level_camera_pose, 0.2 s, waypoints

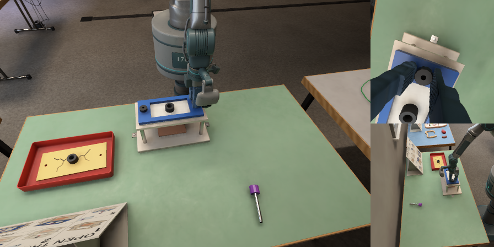R 47 538 543, 1 100 0, 25 0 -97, 28. Base. Camera 695, 1 77 64, 100 -1 0
R512634386501600500525500403028 B500500500

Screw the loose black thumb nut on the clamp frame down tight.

R510634386501600500473500404000
